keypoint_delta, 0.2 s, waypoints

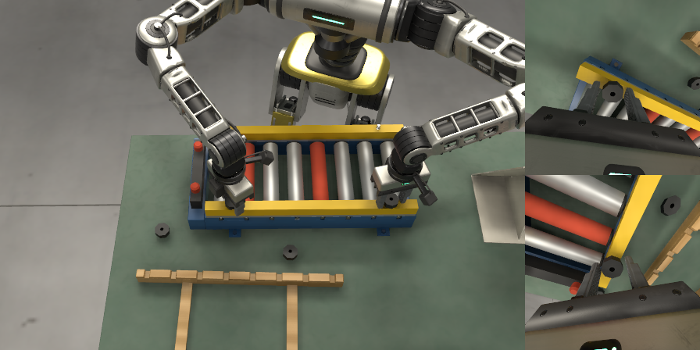R -78 1088 628, 0 100 0, 58 0 -82, 44. L 282 1086 630, -1 100 -1, -97 -1 -25, 44. Base. Camera 1204, -1 84 54, 100 1 0

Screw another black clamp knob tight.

R500501501480499475520499522 L499500501516500472487500527
